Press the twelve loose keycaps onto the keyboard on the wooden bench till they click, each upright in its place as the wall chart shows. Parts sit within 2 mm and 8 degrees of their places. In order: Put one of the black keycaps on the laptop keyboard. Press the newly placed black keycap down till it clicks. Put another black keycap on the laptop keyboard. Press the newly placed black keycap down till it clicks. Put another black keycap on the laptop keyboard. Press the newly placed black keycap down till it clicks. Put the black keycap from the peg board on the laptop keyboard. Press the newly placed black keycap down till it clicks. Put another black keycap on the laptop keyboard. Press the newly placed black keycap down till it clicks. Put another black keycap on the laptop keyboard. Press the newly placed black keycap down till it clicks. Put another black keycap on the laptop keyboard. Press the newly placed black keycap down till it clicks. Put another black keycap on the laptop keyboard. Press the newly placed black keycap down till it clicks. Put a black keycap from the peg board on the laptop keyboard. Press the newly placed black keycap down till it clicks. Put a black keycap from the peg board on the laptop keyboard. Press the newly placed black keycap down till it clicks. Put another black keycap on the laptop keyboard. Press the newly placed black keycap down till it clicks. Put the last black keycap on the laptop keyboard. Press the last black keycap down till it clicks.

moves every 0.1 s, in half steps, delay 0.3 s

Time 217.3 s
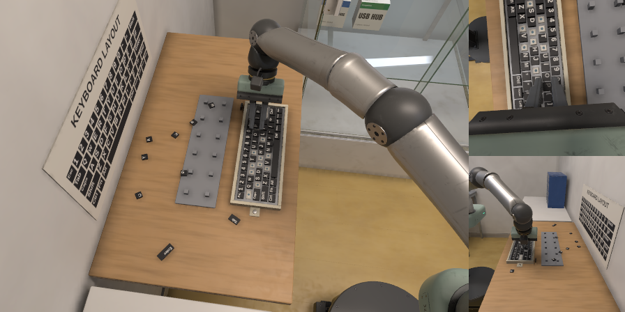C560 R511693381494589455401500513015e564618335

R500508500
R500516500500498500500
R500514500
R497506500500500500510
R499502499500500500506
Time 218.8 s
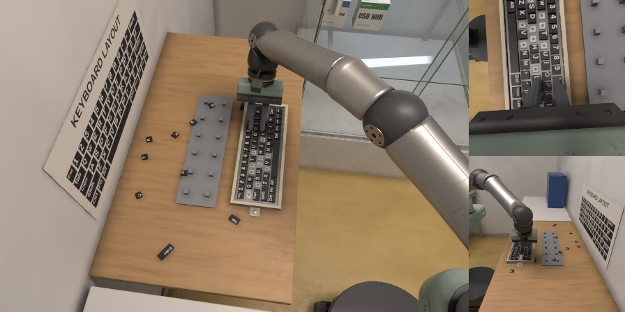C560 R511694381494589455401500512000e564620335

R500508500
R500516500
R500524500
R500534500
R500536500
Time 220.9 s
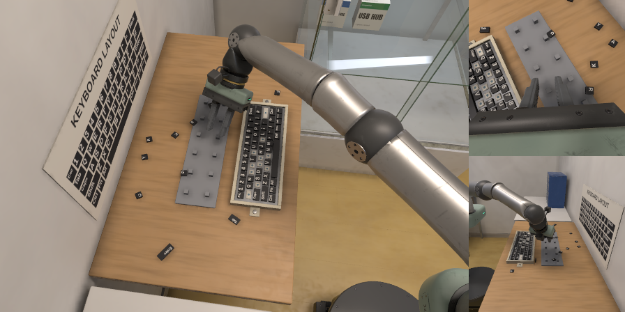C560 R480688373463577448418500558027e559632334

R425502483491534511500
R425504480493534513500
R428508483493536513500
R428508483494534514500
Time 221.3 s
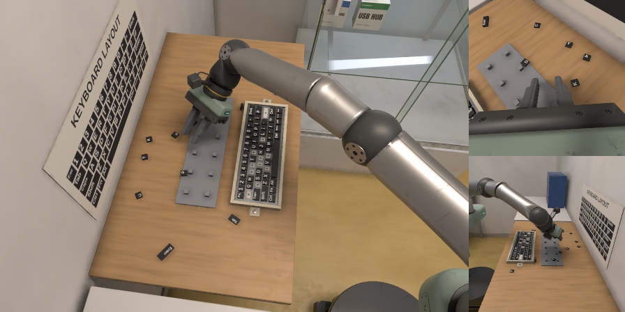C560 R463688369445569454436501577027e556628331

R430514482494532514500
R434514483495532513500
R449510488497526511500
R465508492500516508500
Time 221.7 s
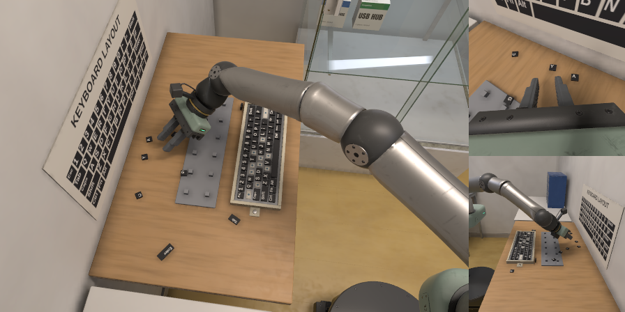C560 R447690365428560467458500591027e553625328

R480506497500508506500
hold
R501500501500502500500
hold
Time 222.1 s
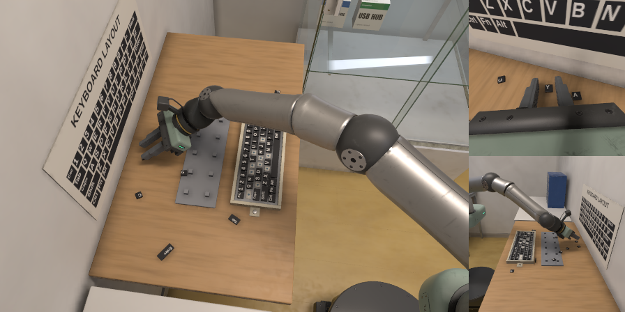C560 R437693362419554478474500597027e552625326

hold
R500510500
R497520500500498500500
R497522500
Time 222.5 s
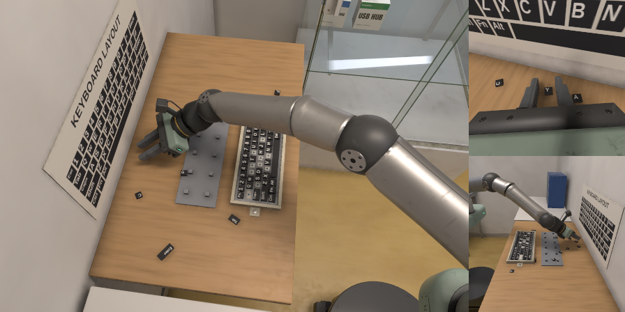C560 R437693362418554479475500597027e552625326

R500518500
R500510500
R499506501
R500504500
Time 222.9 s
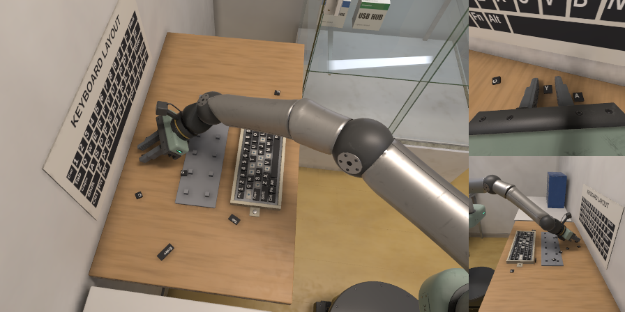C560 R437697362419554478474500597027e551628326

hold
hold
R500500500500500500473
hold
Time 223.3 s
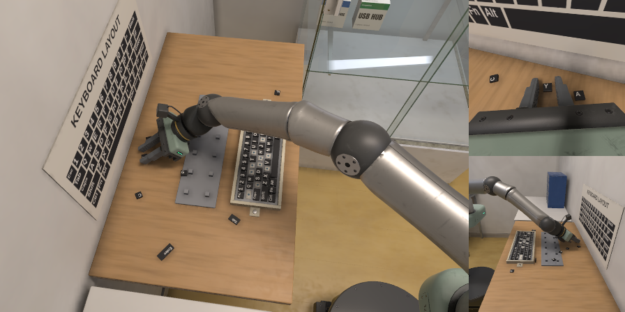C560 R437698362419554478474500597027e551629326

hold
hold
R500498500
R500488500
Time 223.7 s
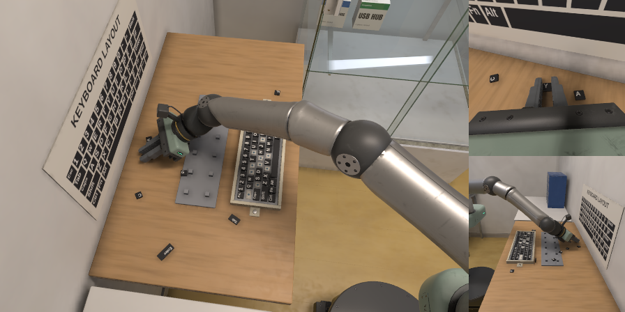C560 R437698362419554478474500597015e551629326

R504476502
R527468502500504500500
R555468503500510500500
R583472503500514500500
R600480504500514500500
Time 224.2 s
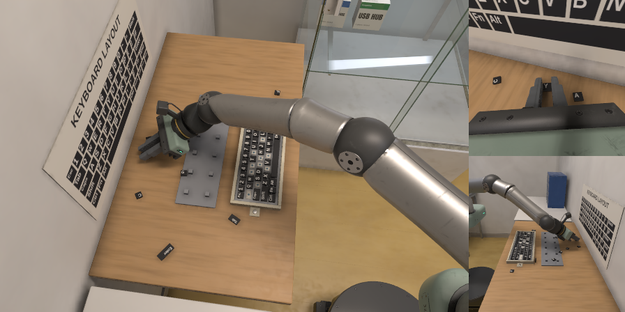C560 R439694362418554480476500597015e553623327

R609488501499514499500
R608494499499516499500
R606498501500516500500
R609500504500516500500e585454513
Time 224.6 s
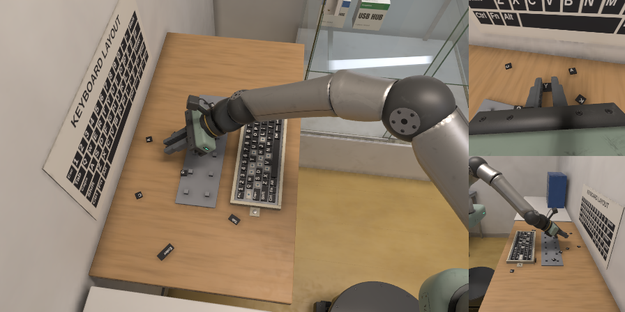C560 R460689363416554489487500599015e571603332

R607502502499516499500e576458504
R605506502499516499500e569464500
R603510504500514500500
R595514503500514500500
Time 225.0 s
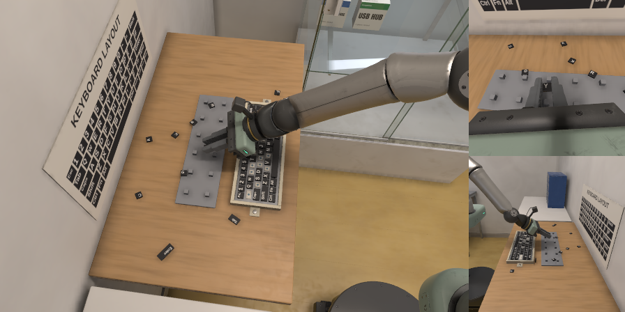C560 R484688364416554500500500600015e590592335

R574514502500512500500
R552512503500508500500
R527508502
hold
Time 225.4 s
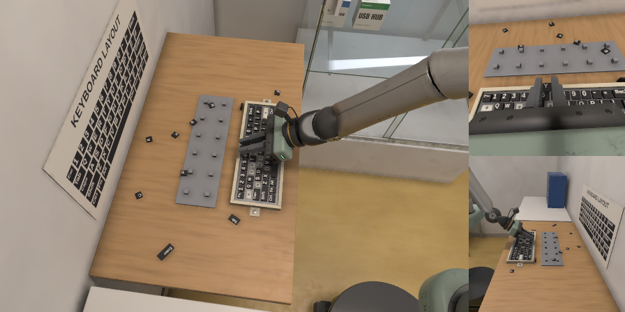C560 R504691364416554509511500599015e600586333

hold
R500500500
hold
hold
R500508500
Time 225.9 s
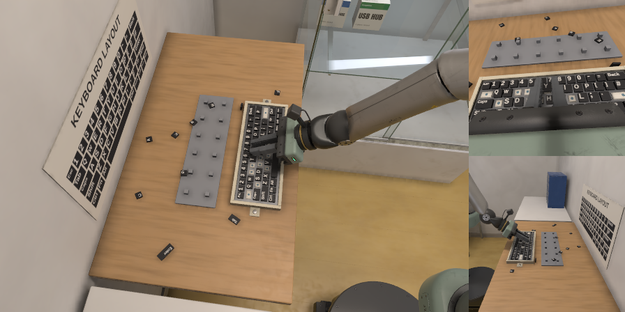C560 R508692365417554511512500599015e601585333

R500514500
R500512500
R500506500500502500510
R500502500500502500506
hold
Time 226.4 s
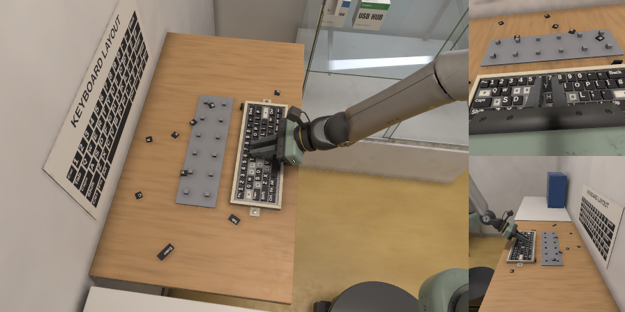C560 R508694365417554510512500599015e601587334

hold
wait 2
R500494500
R500490500500500500479
hold
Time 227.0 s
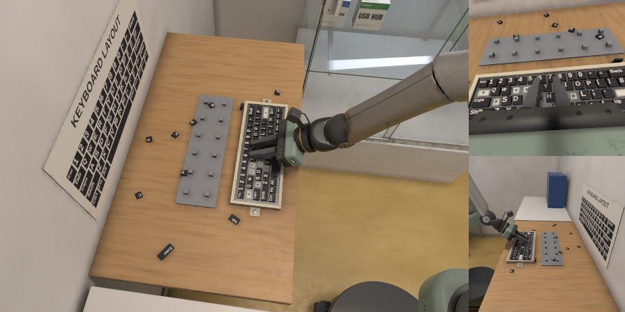C560 R508694365417554511513500599021e600587334

hold
hold
hold
R500508500
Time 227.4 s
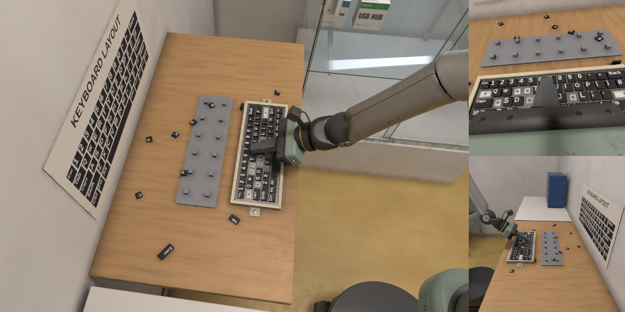C560 R508693365417554511513500599000e601586334

R501516499
R501524499
R503534500
R503536500
R504534499497500494500
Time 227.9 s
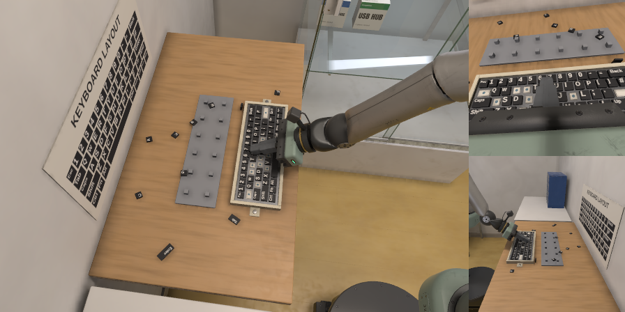C560 R508694364416553511513500599000e600587335

hold
hold
R503512497
R500492497496500490510e509484489
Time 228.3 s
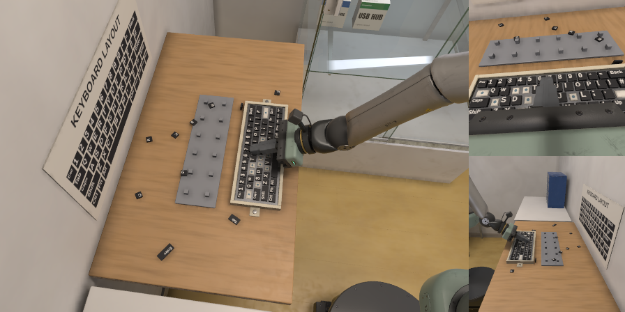C560 R508694365414550512513499599000e600588336

R473476504499498493500e502488493
R445466509500494497520e486498497
R418476512499492499500e470516506
R403486518500492500530e460534513
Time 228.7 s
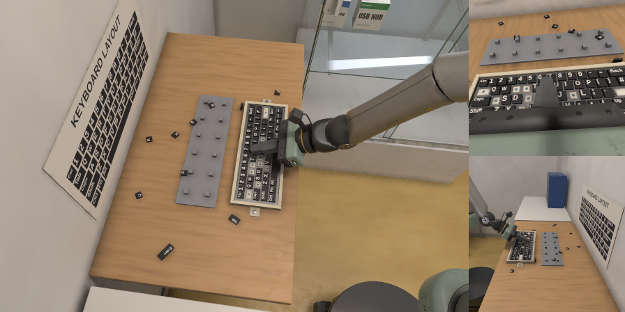C560 R507693365416553511513500599000e601586334

R395492518500492500500
R395496518500490500500
R395500518500490500500
R394504519500492500500
